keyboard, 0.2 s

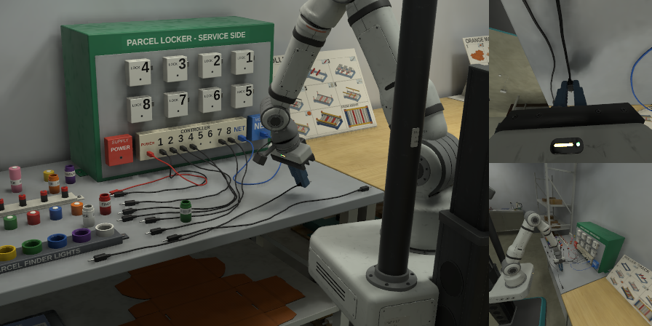R 158 572 1523, 36 89 30, -65 1 76, 11. Base. Camera 618, 1 33 95, 100 -2 0

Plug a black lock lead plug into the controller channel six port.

> d10 f14 w14 q1 x11
